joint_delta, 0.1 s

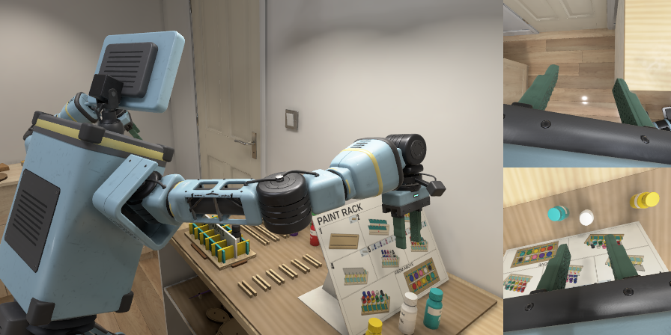R joints 150 78 -114 61 -101 102 -95, 409 -731 247, -7 -19 -98, -96 26 1, 46. L joints 114 86 -52 130 -90 93 13, 414 396 339, 57 0 -82, -41 -86 -29, 70. Torso joints 424. Base. Camera -354 -932 651, 71 63 -30, 66 -75 -1

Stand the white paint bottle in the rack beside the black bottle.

R467511496492506460491500
